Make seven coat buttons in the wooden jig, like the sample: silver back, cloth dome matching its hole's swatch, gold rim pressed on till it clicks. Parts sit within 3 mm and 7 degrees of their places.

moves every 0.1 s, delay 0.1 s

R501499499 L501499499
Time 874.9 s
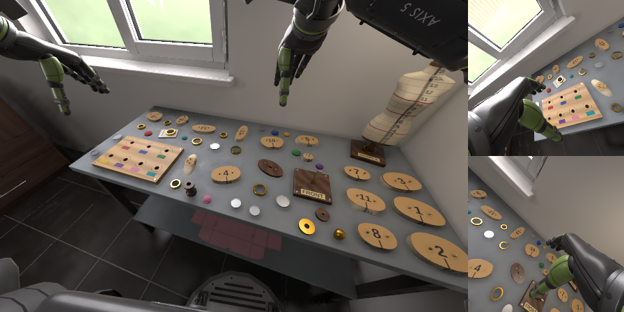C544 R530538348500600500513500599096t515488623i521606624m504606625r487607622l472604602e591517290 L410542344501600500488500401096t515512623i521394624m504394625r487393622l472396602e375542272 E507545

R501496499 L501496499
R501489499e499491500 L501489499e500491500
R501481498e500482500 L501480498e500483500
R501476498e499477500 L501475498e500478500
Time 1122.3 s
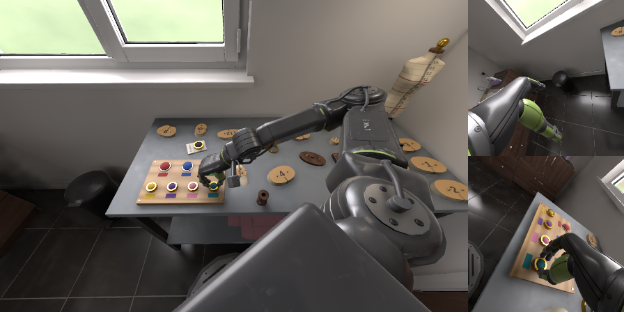C549 R483619323500600500401500515018t515530625i523562626m507564626r490540566l478539559e579555338 L357540254500600501558500419096t515512623i521394624m504394625r487393622l472396602e380541177 E465549

R502499500t500503500i500498500m500497500r501500500
Rt500503500i500495500m500497500r500500499
R501500500t501508498i499494499m500496499r500500497l501500498
Rt500499500i500499500m500501500r499500500l501500500
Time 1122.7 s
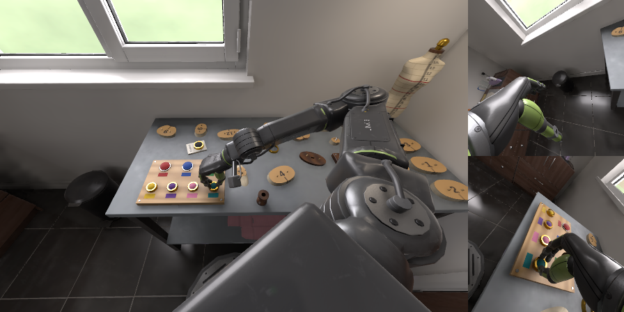C549 R483619322500600500401500515012t515533624i524560625m506561625r490540565l479539559e580555338 L357540254500600501558500419096t515512623i521394624m504394625r487393622l472396602e380541177 E465549

R501502500t499498501i500502501m500500501r500500501
R501504500r500500502
R500504500i500502500l500500501
R501504500
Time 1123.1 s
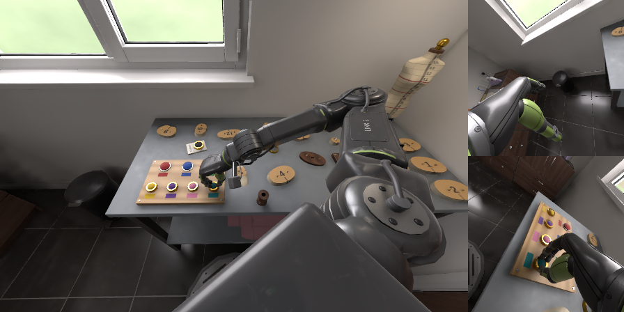C549 R483620323500600500401500515012t515533624i523559625m506561625r490540566l479539559e580555338 L357540254500600501558500419096t515512623i521394624m504394625r487393622l472396602e380541177 E465549

R501505500
R501506500
Rt500501500i501503501
R502506500
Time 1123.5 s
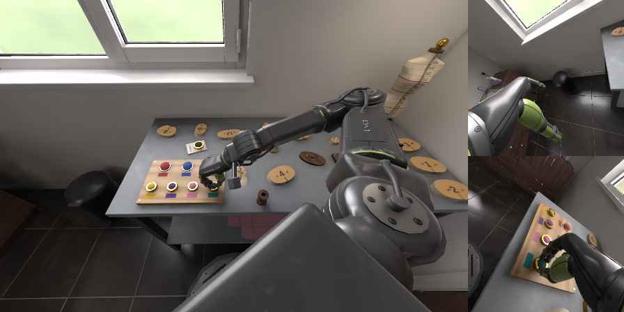C549 R483620323499600500401499515012t515532625i523559624m506560625r490540566l479539560e580555338 L357540254500600501558500419096t515512623i521394624m504394625r487393622l472396602e380541177 E465549

Ri501504501
Rt501502499m500502501
R502505500t501496499i501511501m500508501
R502501500t501482499i502525501m499523501
R501496500t501475499i502530501m499527501
R500490500t500482499i500526499m499526499
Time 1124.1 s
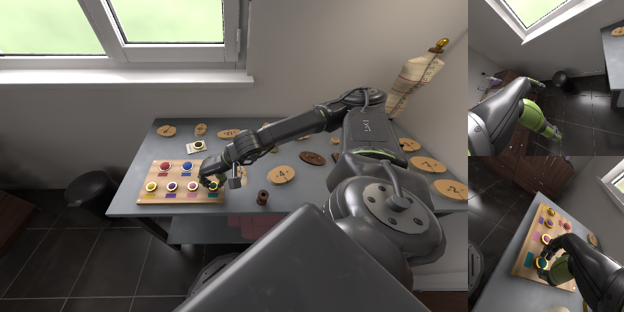C549 R483620323500600500401500516036t516522624i525574626m506573625r490540566l479539560e580555338 L357540254500600501558500419096t515512623i521394624m504394625r487393622l472396602e380541177 E465549

R501485502500501500500t499494500i499504499m500507499
R505485513500505500500t499501501i499494500m501496500
R509488526500509500500m501492501
R513492539500513500500i500495501
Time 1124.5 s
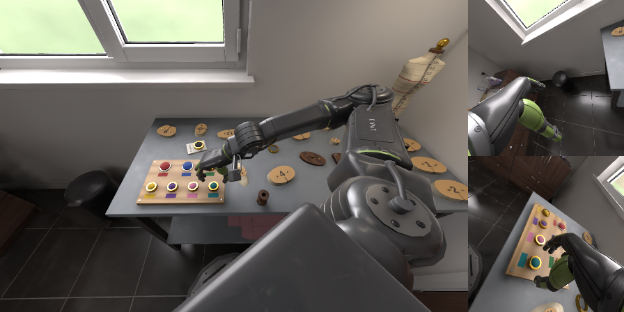C549 R485615327500600500402500521058t515511624i524584625m506585625r490540566l479539560e582553337 L357540254500600501558500419096t515512623i521394624m504394625r487393622l472396602e380541177 E465549

R515496547500515500500t500501500
R516498550500516500500m500499500e512496493
R516499550500516500500
R516500550500516500500
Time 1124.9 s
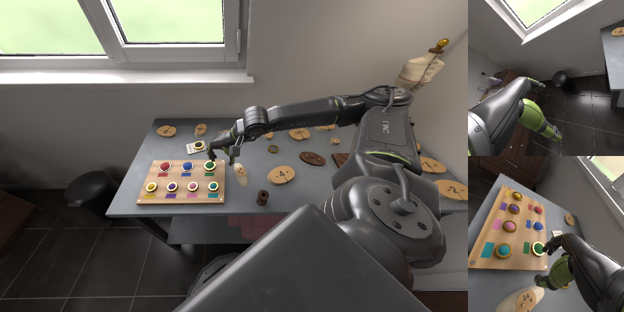C549 R491614347500600500409500542053t515513624i524581626m506581625r490540566l479539560e588553333 L357541254500600501558500419096t515512623i521394624m504394625r487393622l472396602e380541177 E465549

R516502549500516499500
R514504544501516499500
R511506536501515500500
R507507525501511500500
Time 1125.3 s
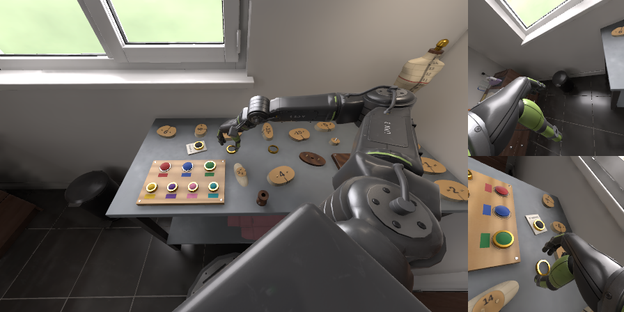C549 R497615367500600499422501563053t515513624i524581626m506581625r490540566l479539560e589553332 L357541254500600501558500419096t515512623i521394624m504394625r487393622l472396602e380541177 E465549

R504507514501507500500
R503504506
hold
R501499500
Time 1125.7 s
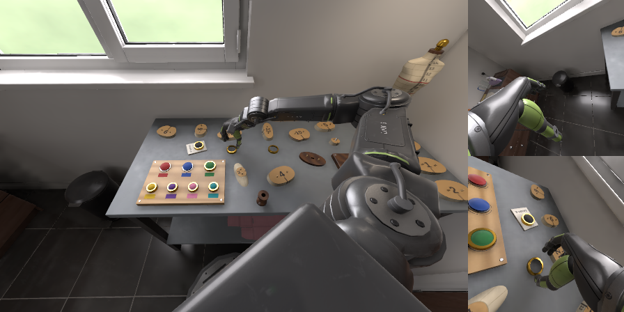C549 R499618373500600500428500570053t515513624i524581626m506581625r490540566l479539560e588553333 L357541254500600501558500419096t515512623i521394624m504394625r487393622l472396602e380541176 E465549

hold
R500500500
R500507499
R501514499
R501519499
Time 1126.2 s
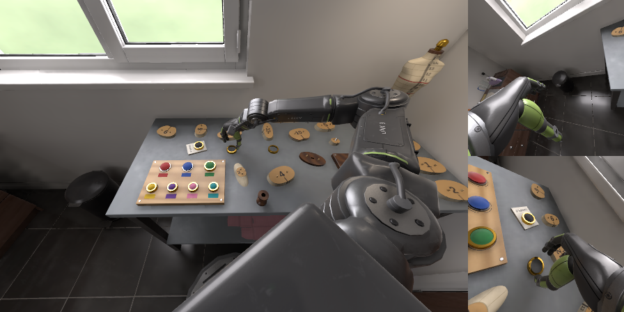C549 R499620373500600500428500570053t515513624i524581626m506581625r490540566l479539560e587554333 L357541254500600501558500419096t515512623i521394624m504394625r487393622l472396602e380541177 E465549

R500520500
R500515499
R501508499
hold
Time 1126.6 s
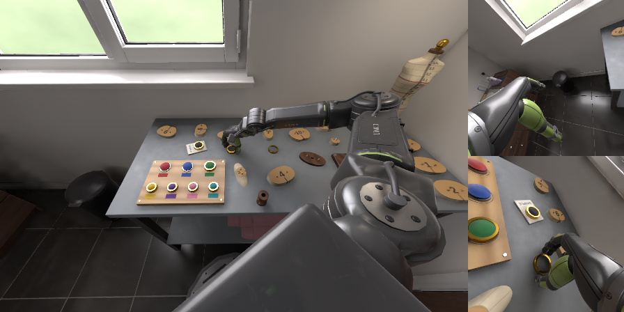C549 R499628373500600500428500569053t515513624i524580626m506581625r490540566l479539560e586556334 L357541254500600501558500419096t515512623i521394624m504394625r487393622l472396602e380541176 E465549

hold
hold
Rt500505500i500495500m500495500
hold
Ri500494500m500495500
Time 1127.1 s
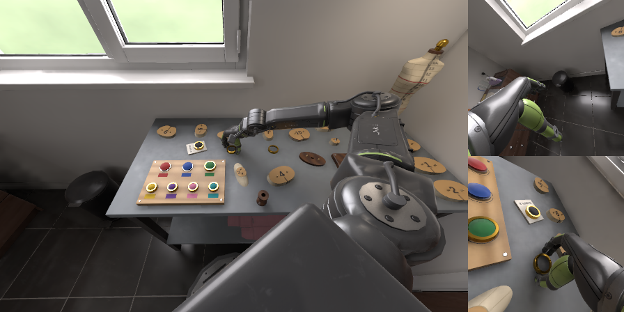C549 R499628373500600500428500569050t515514624i524579626m506579625r490540566l479539560e586556334 L357541254500600501558500419096t515512623i521394624m504394625r487393622l472396602e380541177 E465549

Rt500504500i499494500m500495500
Rt500504500i499494500m500495500
Rt500499500i500494500m500499500
Ri500493500m500501500
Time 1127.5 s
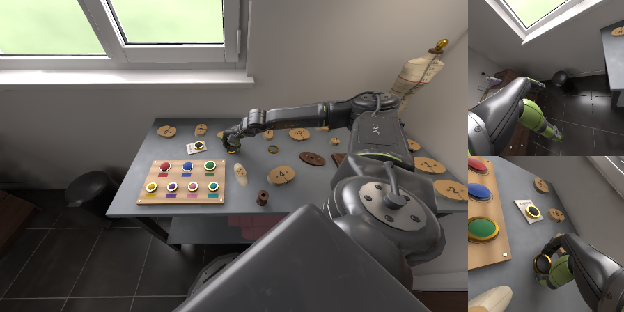C549 R499628373500600500428500570043t515517625i524574626m506574626r490540566l479539560e586556334 L357541254500600501558500419096t515512623i521394624m504394625r487393622l472396602e380541177 E465549

Rt500505499i500497499m500498499
Rt501513498i499495498m500494498r500500498l500500498
Rt502520497i499492498m500491498r500500497
Ri499491498l501500497
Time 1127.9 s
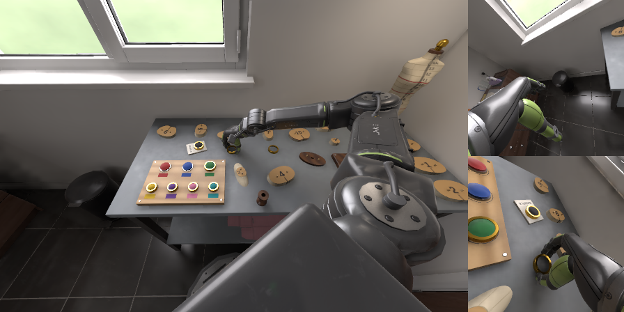C549 R499628373500600500428500570041t515517624i524573625m506573625r490540565l479539559e586556334 L357541254500600501558500419096t515512623i521394624m504394625r487393622l472396602e380541177 E465549

Rr500500497
Ri499490498r500500497l501501498
Rm500491498r500500497l500500498
Rr500500497l500500498
R500500500
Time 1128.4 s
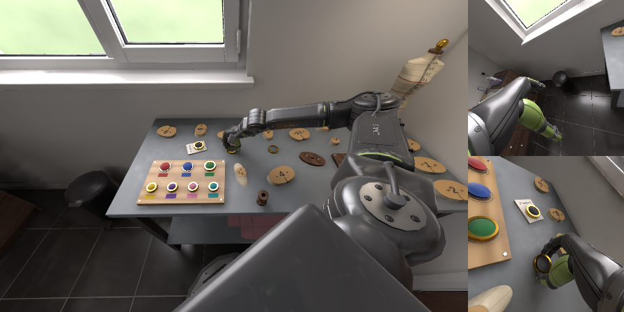C549 R499628373500600500428500570040t515518624i525572625m506573625r490540561l479540555e586556334 L357541254500600501558500419096t515512623i521394624m504394625r487393622l472396602e380541177 E465549

R500494500r500501497l500501498
R499487499
R495476497e500491501
R488469494i498491498r499501499l500501498e495489504
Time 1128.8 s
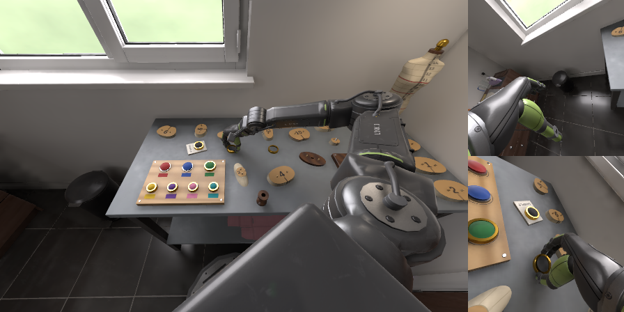C549 R499625373500600500428500570040t515518624i525572625m506573625r490541558l479541553e586556334 L357541254500600501558500419096t515512623i521394624m504394625r487393622l472396602e380541176 E465549

R473472488e484492510
R461481483e471494516
R454489481r500501499e462496519
R452495480e458497518
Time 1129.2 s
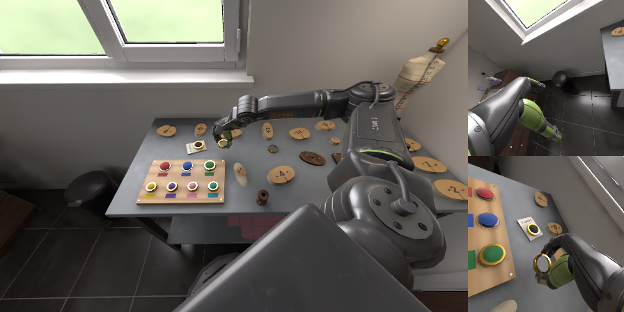C549 R488614368500600500428500570040t515518624i524572625m506573625r490541557l478542551e579551338 L357540254500600501558500419096t515512623i521394624m504394625r487393622l472396602e380541177 E465549

R452499479
R453499479
R453499479
R452499479
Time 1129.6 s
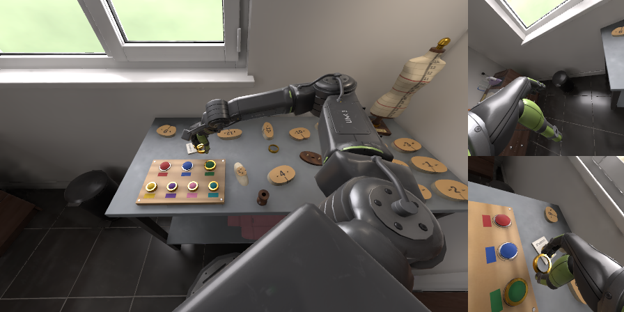C549 R466613359500600500428500570040t515518624i524572625m506573625r490542556l478542551e560551345 L357540254500600501558500419096t515512623i521394624m504394625r487393622l472396602e380541177 E465549

R453499480
R455500480
R459501482
R466501485
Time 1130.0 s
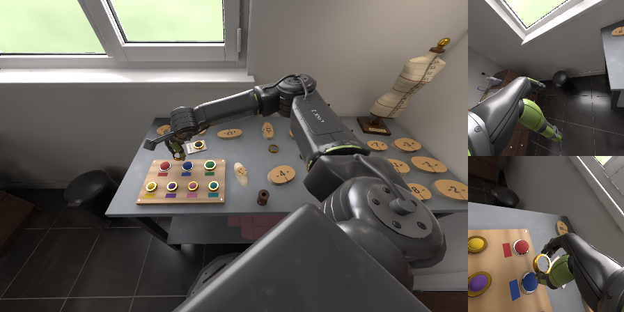C549 R445613350501600500428500570040t515518624i524572625m506573625r490542556l478542551e538552346 L357540254500600501558500419096t515512623i521394624m504394625r487393622l472396602e380541177 E465549

R476502489
R485503493
R494501497
hold
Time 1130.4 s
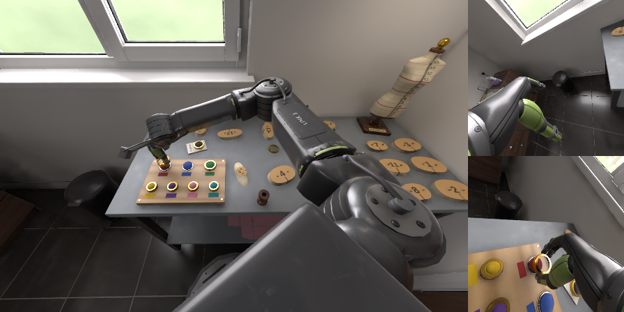C549 R433614345500600500428500570040t515518624i524572625m506573625r490542556l478542551e526553345 L358540254500600501558500419096t515512623i521394624m504394625r487393622l472396602e380541177 E465549

hold
R501499499
R501500499
R501505500
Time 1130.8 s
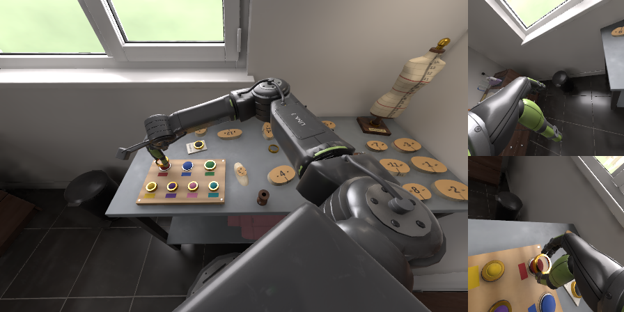C549 R433614345500600500428500570040t515518624i524572625m506573625r490542556l478542551e525553344 L358540254500600501558500419096t515512623i521394624m504394625r487393622l472396602e380541177 E465549

R501510502
R501514502
R501514500
R501510499
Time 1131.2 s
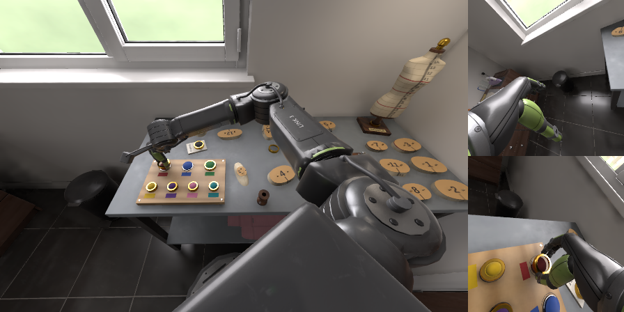C549 R433620346500600500428500570040t515518624i524572625m506573625r490542556l478542551e525555344 L358540254500600501558500419096t515512623i521394624m504394625r487393622l472396602e380541177 E465549

R501505500
hold
hold
hold
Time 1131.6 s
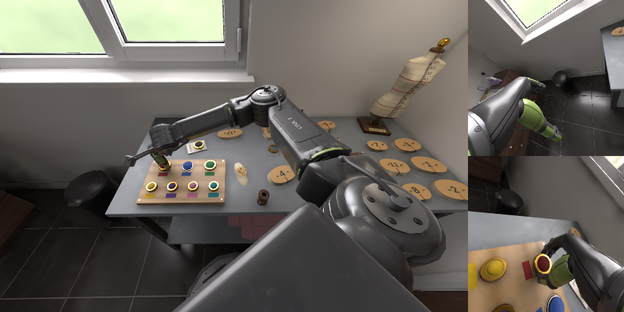C549 R432622346500600500428500570040t515518624i524572625m506573625r490542556l478542551e525557344 L358540254500600501558500419096t515512623i521394624m504394625r487393622l472396602e380541177 E465549

Rt501509499i499496500m500496499
Rt500499500i500499500m500499500
Rt500498500i500502500m500502500
Rt500496500i500504500m500504500
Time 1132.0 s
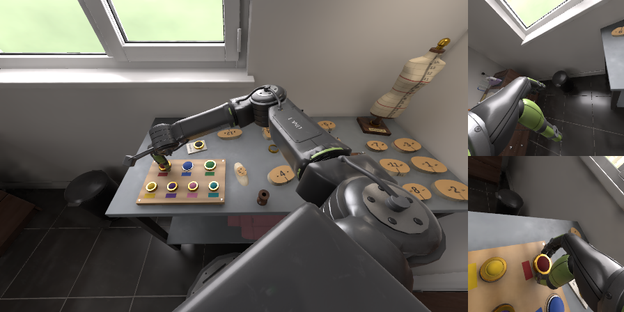C549 R432622346500600500428500570042t515516625i524573626m506573625r490542556l478542551e525557344 L358540254500600501558500419096t515512623i521394624m504394625r487393622l472396602e380541177 E465549

Rt500497500i500505500m500505500
Ri500504500m500504500
Rt500500499i500503500r500498503l500499504
Rt500501500r500498506l500499503
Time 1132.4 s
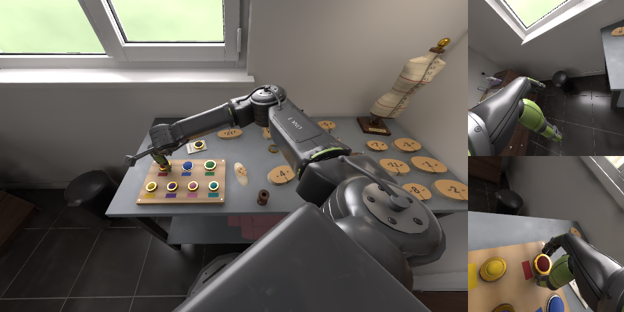C549 R433622346500600500428500570050t515513625i524578626m507578626r490542556l478542551e525557344 L358540254500600501558500419096t515512623i521394624m504394625r487393622l472396602e380541177 E465549

Rr500499505l501498506
Rr500500503
R501498500r500500502l500500503
R501496500r500500502l500500502
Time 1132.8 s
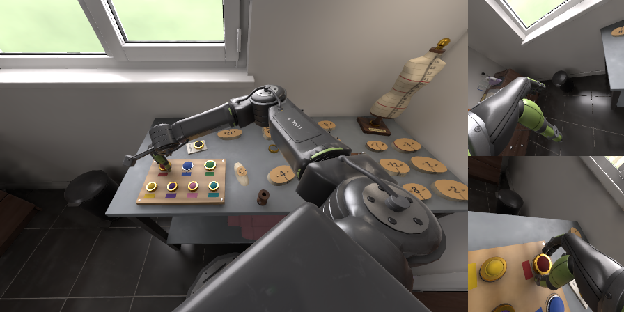C549 R433622346500600500428500570050t515514624i524579626m507579625r490540562l479539557e525557344 L358540254500600501558500419096t515512623i521394624m504394625r487393622l472396602e380541177 E465549

R501493500r500500502
R502490499r500500502
R502490499r500500502l501500501
R501494500
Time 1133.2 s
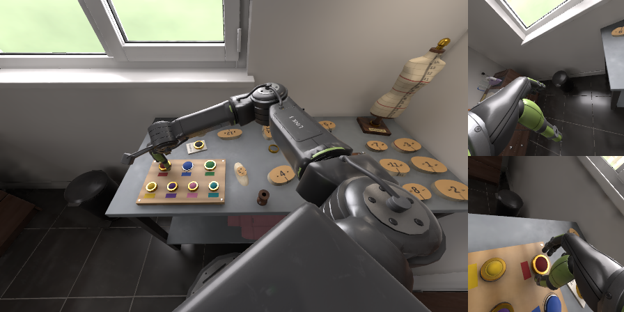C549 R433619346500600500428500570050t515514625i524579626m507579625r490540565l478539559e525556344 L358540254500600501558500419096t515512623i521394624m504394625r487393622l472396602e380541177 E465549

hold
hold
Rt500506500i500494500m500494500
Rt500512500i500488500m500488500
R501499499t500512500i500488500m500489500
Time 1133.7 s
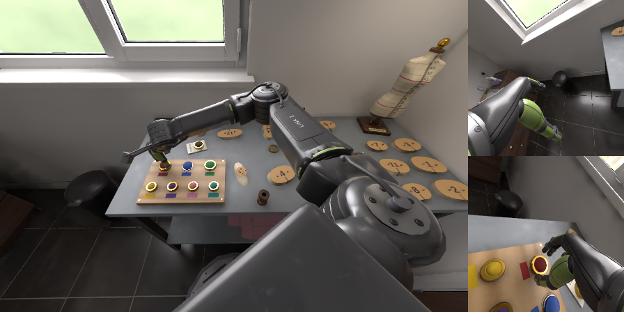C549 R433618346500600500428500570048t515515625i524578626m507578626r490540566l479539560e525555344 L358540254500600501558500419096t515512623i521394624m504394625r487393622l472396602e380541177 E465549

Rt500503499i500498499m500498499
Rt500508498i499496499m500496498r500500499l500500498
Rt500501500m500498500r500500501l500499500
Rt500507499i499494499m500495499r500500499l500500499
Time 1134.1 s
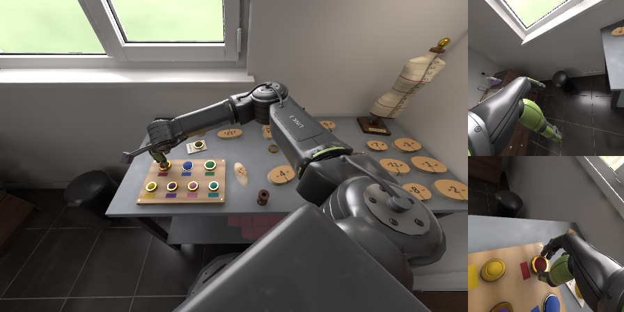C549 R433618345500600500428500570028t515525624i524569625m507569625r490540566l479539559e525555344 L358540254500600501558500419096t515512623i521394624m504394625r487393622l472396602e380541177 E465549

Rt501511498i499493499m499494499r500500497l500500498
Rt500501500i500501500m499500500r500500501l500500501
Rt500504499i500499500m500498500r500500499l501500500
R502498499t499493502i501505502m501504502r500500502l500500502
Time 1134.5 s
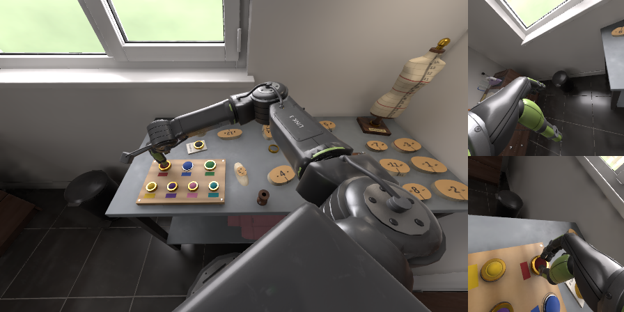C549 R433619345500600500428500570013t516535623i523562624m506563624r490540564l479539558e525555344 L358540254500600501558500419096t515512623i521394624m504394625r487393622l472396602e380541177 E465549

Ri501503501
R501499499m500503501
R501500499
R501501500
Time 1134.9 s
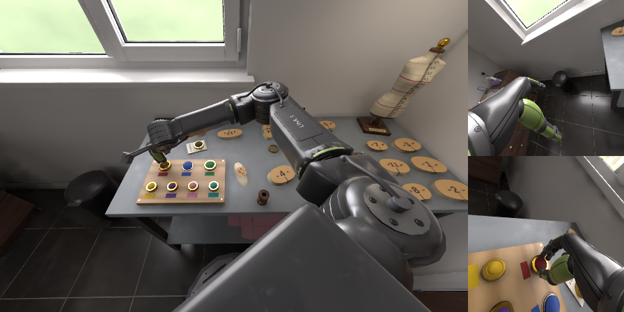C549 R433618345500600500428500570023t515528624i524566625m507566626r490540566l479539560e525555344 L358540254500600501558500419096t515512623i521394624m504394625r487393622l472396602e380541177 E465549

R501502500
R501503500
R502504500
R502505499
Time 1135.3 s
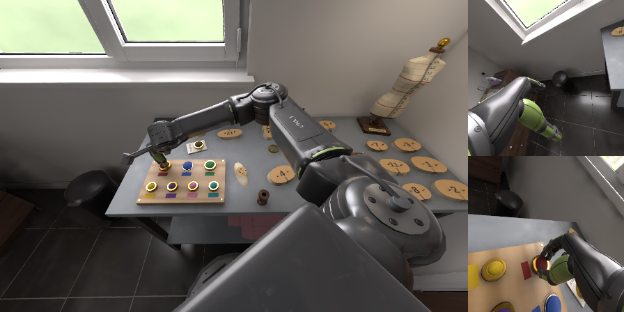C549 R433619345500600500428500570024t515528625i524566625m506566625r490540566l478539560e525556344 L358540254500600501558500419096t515512623i521394624m504394625r487393622l472396602e380541177 E465549

R502506499
R502508500
R502507500t501500500
hold
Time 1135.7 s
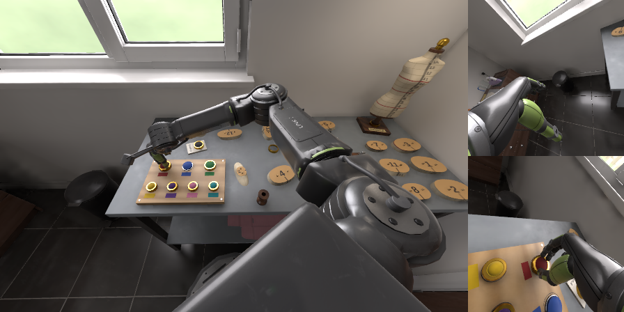C549 R432620346499600501428499570024t514527624i524566625m506566625r490540566l478539560e524556345 L358540254500600501558500419096t515512623i521394624m504394625r487393622l472396602e380541178 E465549

hold
R502502500t501488500i500514500m500514500
R502497500t502482500i500520500m500520500
R502490500t501481499i499521499m500520499
R504484500500501500500t500493500i500507500m500508500
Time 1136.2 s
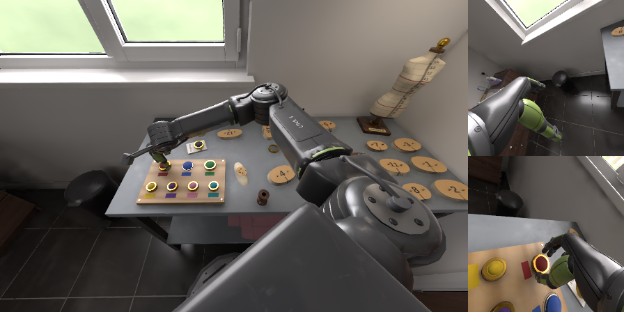C549 R433619345500600500428500570052t516514625i524581625m506581625r490540566l478539560e525556344 L358540254501600501558500419096t515512623i521394624m504394625r487393622l472396602e380541177 E465549

R516484503500505500500t499500500i500498500m500498500
R531487507500510500500t499503501i500495501m500495501
R544491511500514500500t500502500
R552496512499516500500e539494504
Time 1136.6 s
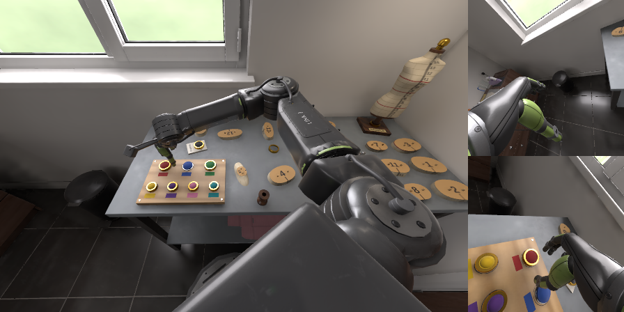C549 R442613347500600500436500577055t515512625i523582625m506582625r490540566l478539560e531553346 L358540254501600501558500419096t515512623i521394624m504394625r487393622l472396602e380541177 E465549

R555499513500517500500t500501500e540495502
R554499514500517500500
R554500513500517499500
R555500513500517499500
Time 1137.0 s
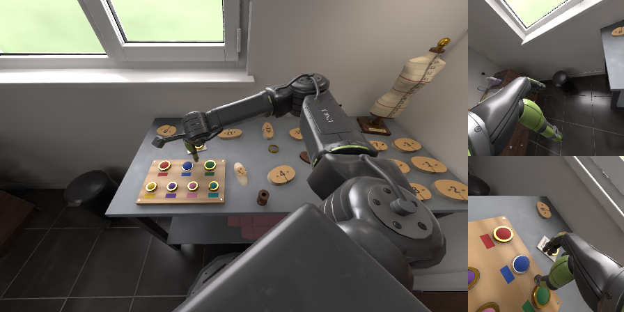C549 R465613353499600500457500591054t515513625i523581626m506581626r490540566l478539560e548551346 L358540254500600501558500419096t515512623i521394624m504394625r487393622l472396602e380541177 E465549

R555500513500517500500
R554499514499517500500
R555499514499517499500
R554499513500517499500
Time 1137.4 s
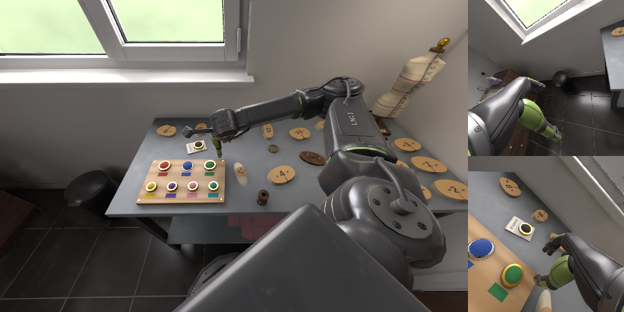C549 R488613359499600500482500598053t515513625i523581626m506581626r490540566l478539560e567552343 L357540254501600501558500419096t515512623i521394624m504394625r487393622l472396602e380541177 E465549

R554500513500517499500
R553500513500517499500
R553499513500517500500
R554499513500517500500
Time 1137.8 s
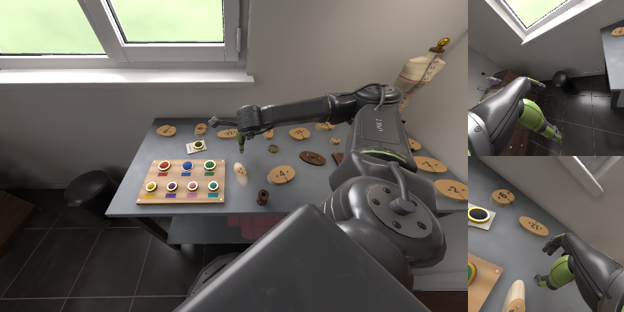C549 R512613365500600500509500600053t515513625i523581626m506581626r490540566l478539560e584552335 L357540254500600501558500419096t515512623i521394624m504394625r487393622l472396602e380541177 E465549

R554500513500517499500
R552502513500517499500
R547504512500517500500
R539506510500516500500
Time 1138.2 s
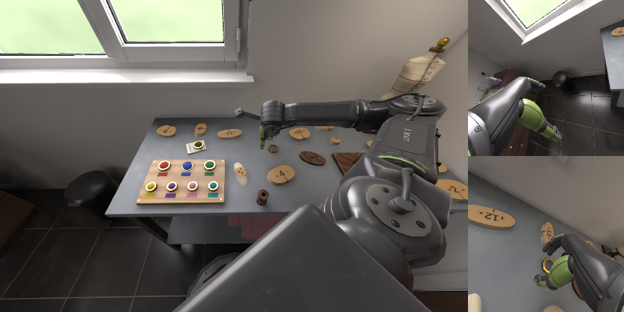C549 R535614371500600500534500594053t515513625i523581626m506581626r490540566l478539560e598553325 L357540254500600501558500419096t515512623i521394624m504394625r487393622l472396602e380541177 E465549

R527508506500512500500
R516508504501507499500
R507504502500503499500
hold
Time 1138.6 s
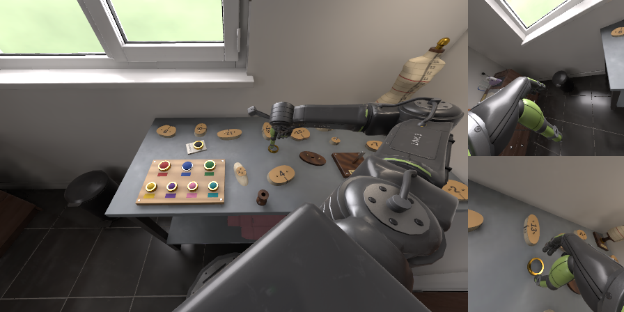C549 R546617373500600500548500588053t515513625i523581626m506581626r490540566l478539560e602553320 L357540254500600501558500419096t515512623i521394624m504394625r487393622l472396602e380541177 E465549

hold
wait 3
R499500500
hold
hold
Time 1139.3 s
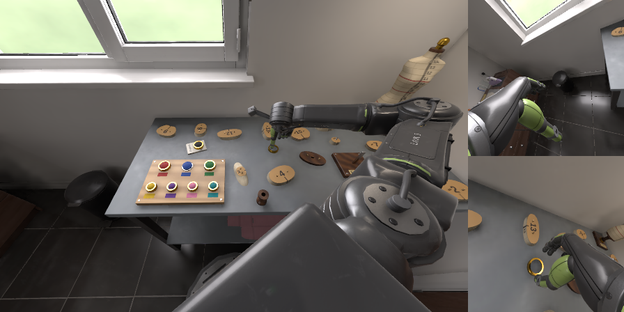C549 R546617374500600500548500587053t515513625i523581626m506581626r490540566l478539560e602553320 L357540254500600501558500419096t515512623i521394624m504394625r487393622l472396602e380541177 E465549

R500499499
hold
R500500500
R501507500
R501514499
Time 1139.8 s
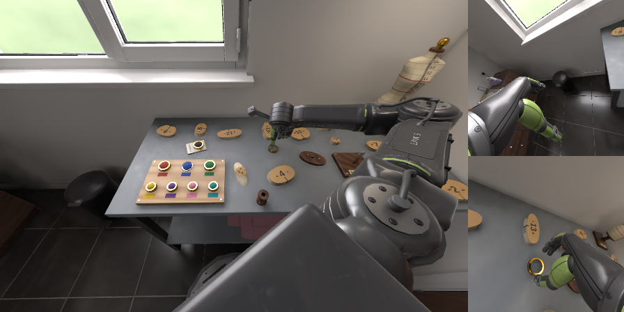C549 R546617374500600500548500587053t515513625i523581626m506581626r490540566l478539560e602553320 L357540254500600501558500419096t515512623i521394624m504394625r487393622l472396602e380541177 E465549

R501520499
R501521499
R501515499
R500507500
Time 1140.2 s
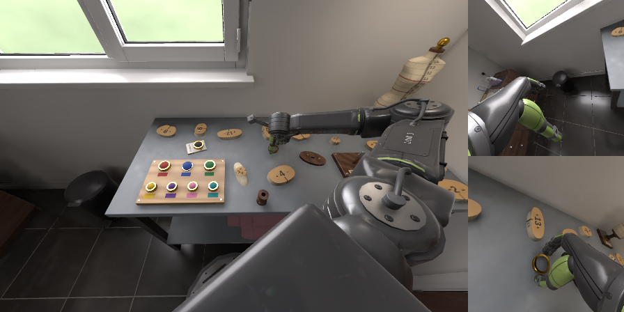C549 R546626373500600500548500588053t515513625i523581626m506581626r490540566l478539560e601554322 L357540254500600501558500419096t515512623i521394624m504394625r487393622l472396602e380541177 E465549

R500502500
Ri501500500
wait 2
R500501500t500505500i500495500m500495500
hold
Ri500495500m500495500
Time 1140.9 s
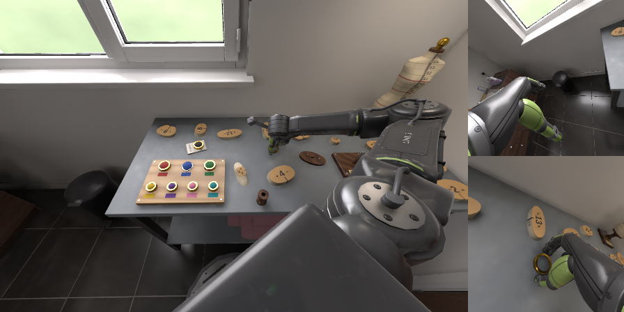C549 R546627373500600500549500587052t515513625i524580626m506580625r490540566l478539560e601555322 L357540254500600501558500419096t515512623i521394624m504394625r487393622l472396602e380541177 E465549

Rt500504500i500494500m500495500
Rt500504500m500495500
Rt500505500i500494500m500495500
Rt500500499i500494500m500501500
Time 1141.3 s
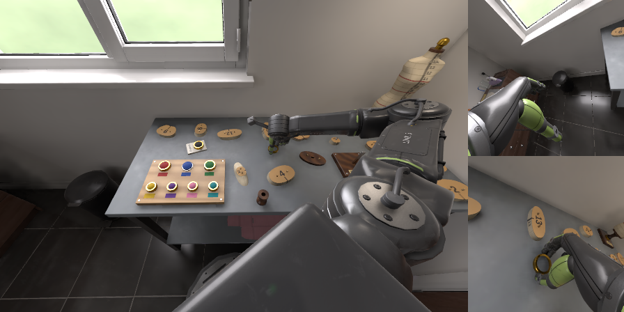C549 R546627374500600500548500587043t515516625i524575626m506574626r490540566l478539560e601555322 L357540254500600501558500419096t515512623i521394624m504394625r487393622l472396602e380541177 E465549

Ri500496500m500501500
Rt500508499i499496499m500496499r500500499l500500499
Rt501516498i499493498m500492498r500500497l501500497
Rt502520497i499491498m500490498
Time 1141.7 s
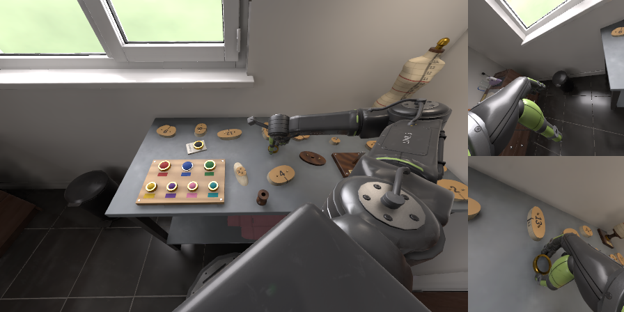C549 R546627374500600500549500587042t515516624i524573626m506574626r490540566l478539560e601555322 L357540254500600501558500419096t515512623i521394624m504394625r487393622l472396602e380541177 E465549

Ri499490498r500500497l501501497
Rm500491497r500500497l501500497
Rl500500498
Rr500500497l500500498
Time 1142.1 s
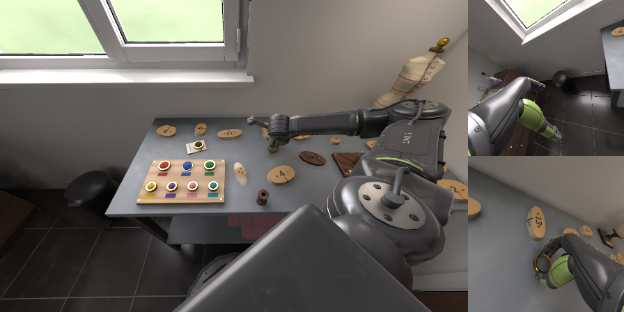C549 R546627374500600500548500587040t515518624i524573625m506573625r490540562l479540556e601555322 L357540254500600501558500419096t515512623i521394624m504394625r487393622l472396602e380541177 E465549

hold
Rr500501497l500501498
R500498499
R500492499
